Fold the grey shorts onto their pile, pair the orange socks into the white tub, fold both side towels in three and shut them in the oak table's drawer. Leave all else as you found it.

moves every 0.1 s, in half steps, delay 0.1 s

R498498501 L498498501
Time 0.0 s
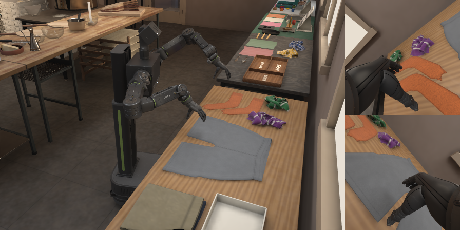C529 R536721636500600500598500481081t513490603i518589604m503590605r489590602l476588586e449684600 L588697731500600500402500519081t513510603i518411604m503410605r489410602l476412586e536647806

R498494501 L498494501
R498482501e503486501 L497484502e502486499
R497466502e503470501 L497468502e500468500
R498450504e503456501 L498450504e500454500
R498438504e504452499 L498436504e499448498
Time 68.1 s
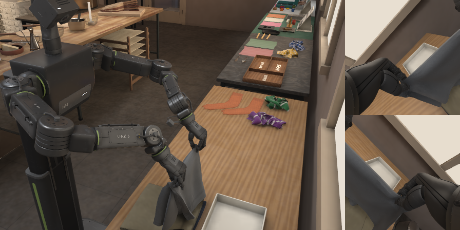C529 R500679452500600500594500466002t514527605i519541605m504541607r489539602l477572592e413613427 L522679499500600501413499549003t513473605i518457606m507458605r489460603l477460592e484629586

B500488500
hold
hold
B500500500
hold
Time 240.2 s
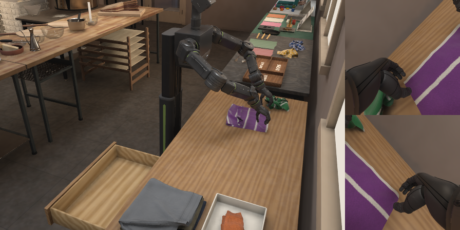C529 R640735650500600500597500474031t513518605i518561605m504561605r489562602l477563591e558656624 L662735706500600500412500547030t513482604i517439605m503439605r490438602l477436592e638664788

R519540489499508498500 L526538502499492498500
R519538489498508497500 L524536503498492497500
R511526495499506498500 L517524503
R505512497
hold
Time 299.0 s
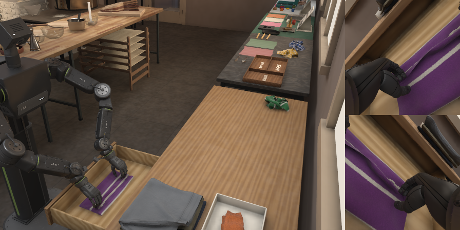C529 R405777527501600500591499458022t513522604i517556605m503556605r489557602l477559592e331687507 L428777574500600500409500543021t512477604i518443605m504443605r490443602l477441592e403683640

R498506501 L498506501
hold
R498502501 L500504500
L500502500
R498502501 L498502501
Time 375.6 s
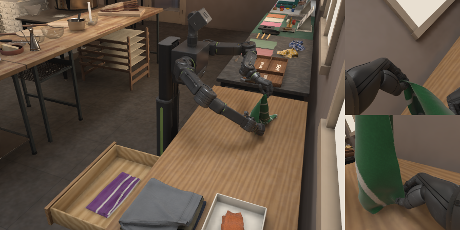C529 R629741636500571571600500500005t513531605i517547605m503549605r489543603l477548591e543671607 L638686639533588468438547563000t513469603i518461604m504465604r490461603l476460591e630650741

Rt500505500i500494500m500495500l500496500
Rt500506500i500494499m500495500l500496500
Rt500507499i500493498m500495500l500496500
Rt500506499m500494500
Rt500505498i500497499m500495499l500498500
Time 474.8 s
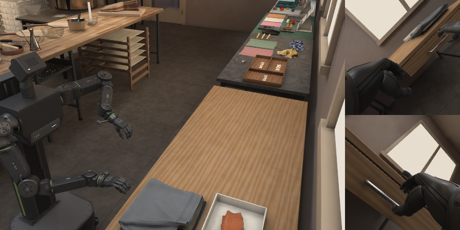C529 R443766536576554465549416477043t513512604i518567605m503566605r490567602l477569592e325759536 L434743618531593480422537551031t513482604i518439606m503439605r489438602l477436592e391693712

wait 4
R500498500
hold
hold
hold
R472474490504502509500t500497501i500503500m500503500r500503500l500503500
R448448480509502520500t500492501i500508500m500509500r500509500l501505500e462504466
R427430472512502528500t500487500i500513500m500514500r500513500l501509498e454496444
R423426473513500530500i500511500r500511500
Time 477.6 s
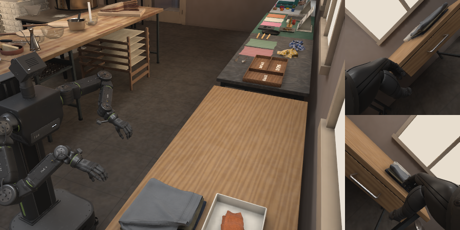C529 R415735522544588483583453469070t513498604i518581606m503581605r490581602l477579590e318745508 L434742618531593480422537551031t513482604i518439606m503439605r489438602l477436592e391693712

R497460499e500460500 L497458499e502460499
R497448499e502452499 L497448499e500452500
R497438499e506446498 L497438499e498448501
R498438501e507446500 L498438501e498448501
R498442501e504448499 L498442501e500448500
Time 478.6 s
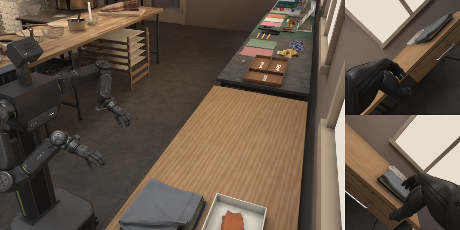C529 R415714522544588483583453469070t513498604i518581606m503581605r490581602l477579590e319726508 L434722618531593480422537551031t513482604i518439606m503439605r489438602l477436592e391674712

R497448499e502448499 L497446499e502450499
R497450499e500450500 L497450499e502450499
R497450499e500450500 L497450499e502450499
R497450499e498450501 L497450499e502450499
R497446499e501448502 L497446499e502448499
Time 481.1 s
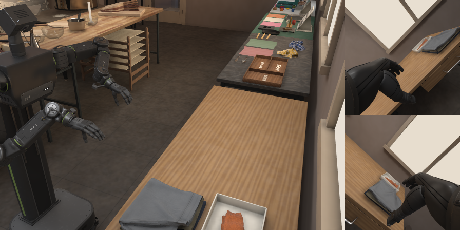C529 R415680522544588483583453469081t513489603i518588605m503590605r490589602l477586587e318691508 L434688618531593480422537551066t513500605i518421606m503421606r489422603l477420590e391638712

Li500495499r500494499
Rl500499501
hold
Rl501500500
Rl500501500
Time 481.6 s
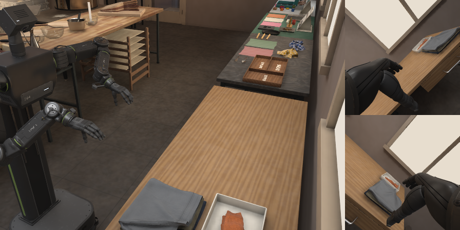C529 R415680522544588483583453469081t513489603i518589604m503590605r490590602l476587586e318691508 L434688618531593480422537551081t513511603i518412605m503410606r489410602l476412586e391638712

hold
hold
hold
hold
hold
hold
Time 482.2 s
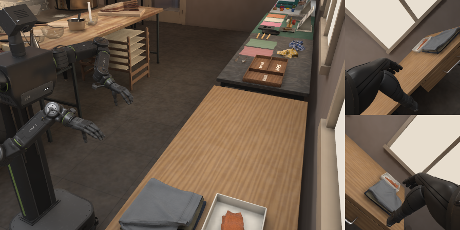C529 R415680522544588483583453469081t513489603i518589604m503590605r490590602l476588586e318691508 L434688618531593480422537551081t513511603i518412605m503410606r489410602l476412586e391638712

hold
hold
hold
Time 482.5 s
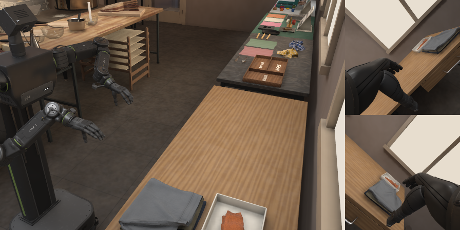C529 R415680522544588483583453469081t513489603i518589604m503590605r490590602l476588586e318691508 L434688618531593480422537551081t513511603i518412605m503410606r489410602l476412586e391638712

hold
hold
hold
hold
hold
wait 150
done
